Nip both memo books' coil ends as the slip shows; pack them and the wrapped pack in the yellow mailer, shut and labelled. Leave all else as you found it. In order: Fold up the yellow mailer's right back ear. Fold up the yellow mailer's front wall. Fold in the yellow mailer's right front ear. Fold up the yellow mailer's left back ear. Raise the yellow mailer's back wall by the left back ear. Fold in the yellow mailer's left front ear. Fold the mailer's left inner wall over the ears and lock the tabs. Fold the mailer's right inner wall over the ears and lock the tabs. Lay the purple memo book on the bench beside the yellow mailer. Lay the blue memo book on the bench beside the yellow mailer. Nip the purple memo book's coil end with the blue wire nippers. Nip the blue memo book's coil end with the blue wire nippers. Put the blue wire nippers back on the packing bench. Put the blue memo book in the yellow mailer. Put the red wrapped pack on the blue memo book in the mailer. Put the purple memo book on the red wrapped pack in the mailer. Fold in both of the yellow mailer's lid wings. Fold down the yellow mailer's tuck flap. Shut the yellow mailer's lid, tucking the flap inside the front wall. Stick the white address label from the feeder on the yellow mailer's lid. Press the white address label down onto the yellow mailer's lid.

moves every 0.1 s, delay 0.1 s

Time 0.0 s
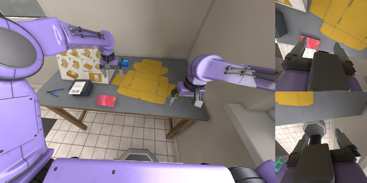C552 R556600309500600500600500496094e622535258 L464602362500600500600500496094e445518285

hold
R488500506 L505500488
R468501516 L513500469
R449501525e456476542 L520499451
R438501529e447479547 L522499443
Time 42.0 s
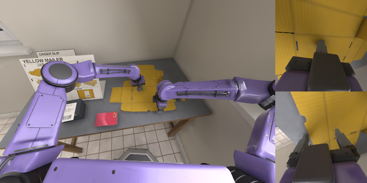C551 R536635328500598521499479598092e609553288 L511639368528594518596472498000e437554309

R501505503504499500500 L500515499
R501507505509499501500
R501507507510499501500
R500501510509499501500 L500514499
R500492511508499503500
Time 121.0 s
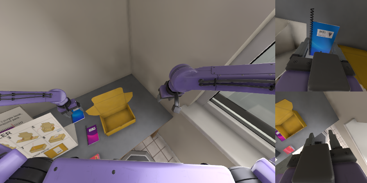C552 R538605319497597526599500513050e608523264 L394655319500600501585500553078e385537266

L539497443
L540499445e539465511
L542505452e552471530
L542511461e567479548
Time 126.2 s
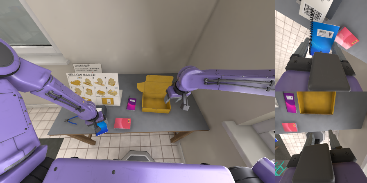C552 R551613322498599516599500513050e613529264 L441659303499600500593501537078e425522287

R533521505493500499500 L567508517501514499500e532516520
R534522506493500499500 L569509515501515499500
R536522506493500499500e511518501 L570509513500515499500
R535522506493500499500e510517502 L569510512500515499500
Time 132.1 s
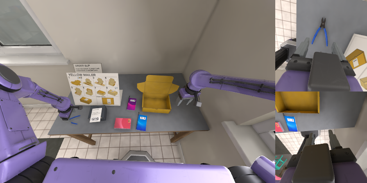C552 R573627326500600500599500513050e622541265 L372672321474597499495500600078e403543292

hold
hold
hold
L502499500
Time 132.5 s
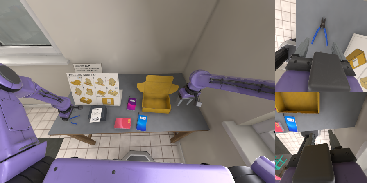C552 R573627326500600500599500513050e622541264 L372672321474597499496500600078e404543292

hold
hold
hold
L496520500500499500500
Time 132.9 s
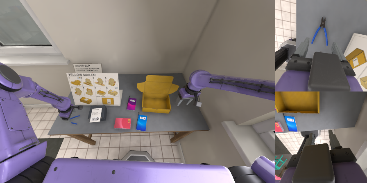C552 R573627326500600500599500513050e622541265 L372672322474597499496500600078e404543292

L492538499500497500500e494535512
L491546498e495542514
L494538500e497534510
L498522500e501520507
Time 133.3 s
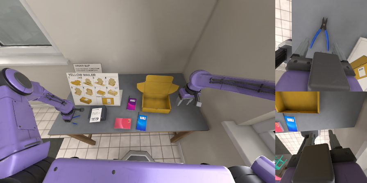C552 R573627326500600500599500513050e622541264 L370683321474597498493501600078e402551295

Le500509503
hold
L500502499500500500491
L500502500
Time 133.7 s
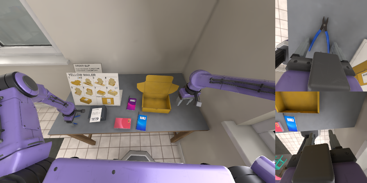C552 R573627326500600500599500513050e622541265 L370687322474597498493500600078e402556297

hold
hold
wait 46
L500502500500500500490
hold
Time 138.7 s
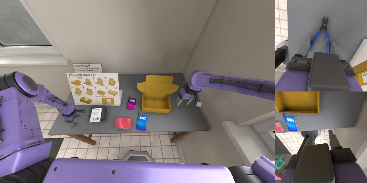C552 R573627326500600500599500513050e622541265 L370687321474597498493500600069e402556297

hold
hold
L499502500500500500490
L499502500500500500490
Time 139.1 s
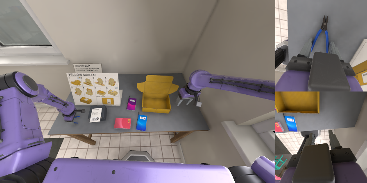C552 R573627326500600500599500513050e622541265 L370687322474597498493500600050e402556297

hold
hold
L499502500500500500490
L499502500500500500490
hold
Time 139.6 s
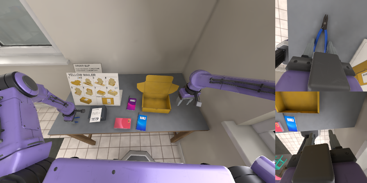C552 R573627326500600500599500513050e622541265 L370687322474597498493500600040e402556297

L499502500500500500492
hold
hold
hold
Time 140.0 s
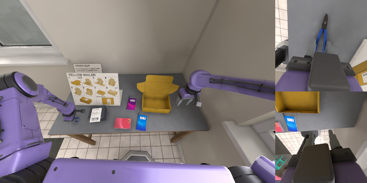C552 R573627326500600500599500513050e622541265 L370687321474597498493500600035e402556297

L499502500500500500490
hold
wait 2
L501481500500498498500
L505460501500495495500
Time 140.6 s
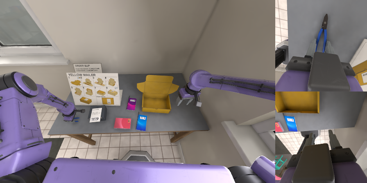C552 R573627326500600500599500513050e622541265 L370687321474597498493500600034e402556297

L511442503501491490500e473454458
L520438504501488486500e470457450
L530439508502487484500e475463451
L538443512503486484500e484469458
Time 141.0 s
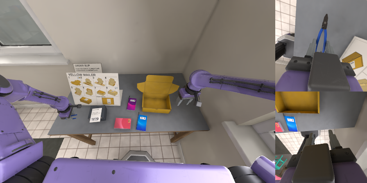C552 R573627326500600500599500513050e622541264 L373671322483599498484500599034e396543285

L547451516504486483500
L554459517505485483500
L559466517506485482500
L561471517506484483500
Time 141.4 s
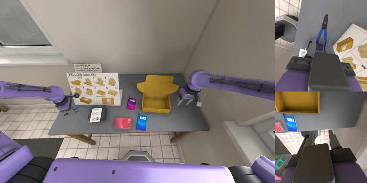C552 R573627326500600500599500513050e622541264 L387654327502600501468499595034e392534273

L562475517507484483500e498493487
L562479517508484484500e497495489
L562483515509484484500e497497491
L561486514510484484500
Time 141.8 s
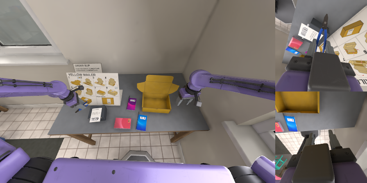C552 R573627326500600500599500513050e622541264 L408645332520597511451500587034e392530269

L561488513511485485500
L561489512512485485500
L561490511513485486500
L561491509513484486500
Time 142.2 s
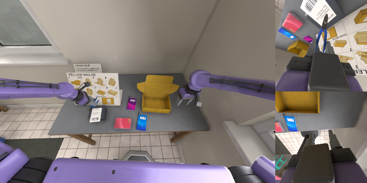C552 R573627326500600500599500513050e622541264 L428641337533590528436500577034e393529269

L560492507513484487500
L560493506514484488500
L559495505515484489500e524502530
L559498505515484489500e530507537
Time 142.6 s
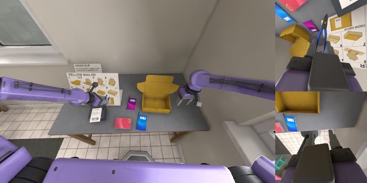C552 R573627326500600500599500513050e622541265 L449638340539579547423500563034e397528274

L558501507516485490500e536514544
L557505512516485490500e542523549
L552510521517485491500e547533551
L546515532517484491500e550542550
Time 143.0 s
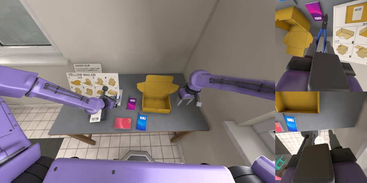C552 R573627326500600500599500513050e622541265 L468639343536565567412499548034e409531288

L535522543517484493500e547549544
R500500500 L523527551517484493500e544555537
L512533554517484494500
L506536554518485495500
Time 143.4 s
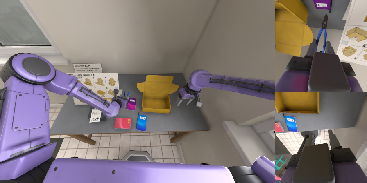C552 R573627326500600500599500513050e622541264 L481645356527547584405499531034e425546303

L503540549516487497500
L503540542513489498510
L503530527
L502517513504497499511
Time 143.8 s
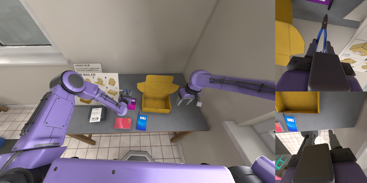C552 R573627326500600500599500513050e622541264 L483658373514530594401500515036e437568310

hold
L500502499501500500511
L500502499
L500503500500500500510
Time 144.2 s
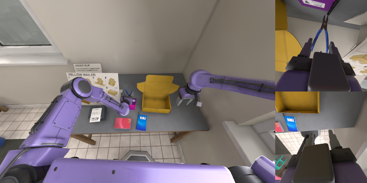C552 R573627326500600500599500513050e622541264 L483663377512526596401500512058e439574310

L500503501
L500503500
L500502500500500500497
hold
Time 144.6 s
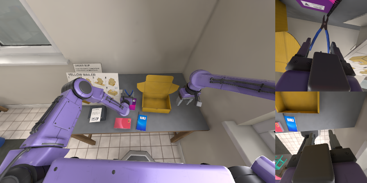C552 R573627326500600500599500513050e622541264 L483664377512526596401500512069e439575310

hold
hold
hold
L496500503500500500503
L493500505
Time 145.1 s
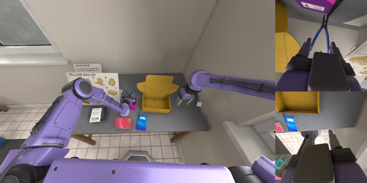C552 R573627326500600500599500513050e622541264 L483664377512526596401500512066e440576310

L493500506
hold
L499500501
hold
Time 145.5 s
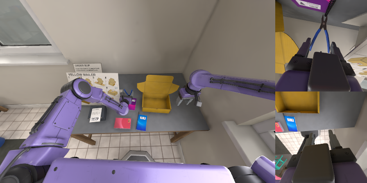C552 R573627326500600500599500513050e622541264 L482664378512526596401500512069e439576310

hold
hold
L500500500500500500496
hold
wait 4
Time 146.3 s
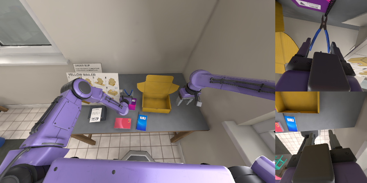C552 R573627326500600500599500513050e622541264 L481664378512526596401500512067e438576310

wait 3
L500497500
L500494500
L500494500
L500496500
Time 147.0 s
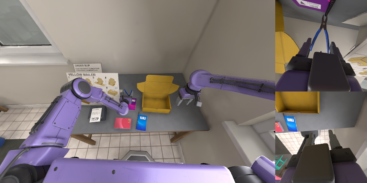C552 R573627326500600500599500513050e622541264 L482664378512526596401500512065e438575310

hold
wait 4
L499500499
hold
hold
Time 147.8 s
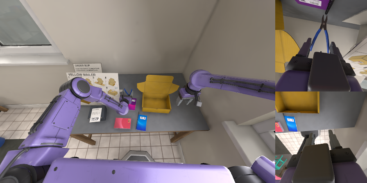C552 R573627326500600500599500513050e622541264 L482663378512526596401500512065e438574310

hold
L498499500500500500504
L497499500
hold
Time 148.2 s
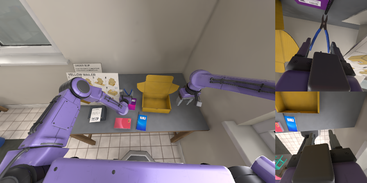C552 R573627326500600500599500513050e622541264 L481663378512526596401500512069e438574310

L499500500500500500497
hold
L500500500500500500509
hold
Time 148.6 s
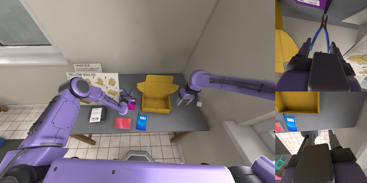C552 R573627326500600500599500513050e622541264 L481663378512526596401500512067e437574310

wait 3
L500501500
L500503500
L501505499
L501505499
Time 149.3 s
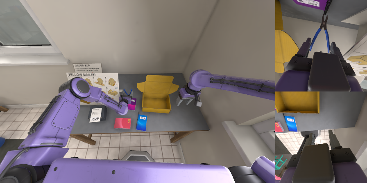C552 R573627326500600500599500513050e622541264 L481663378512526596401500512068e437574310

hold
hold
hold
L501501500
L501502500
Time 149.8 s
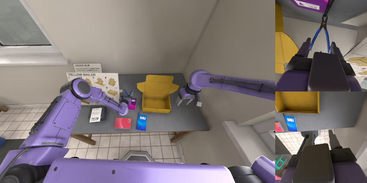C552 R573627326500600500599500513050e622541264 L481664378512526596401500512068e438576310

L501503500
L500504499
hold
hold
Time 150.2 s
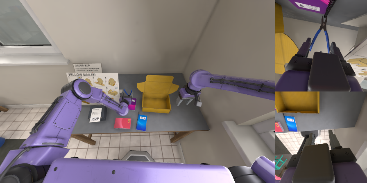C552 R573627326500600500599500513050e622541264 L481665378512526596401500512069e438576310

hold
L500500500500500500494
hold
hold
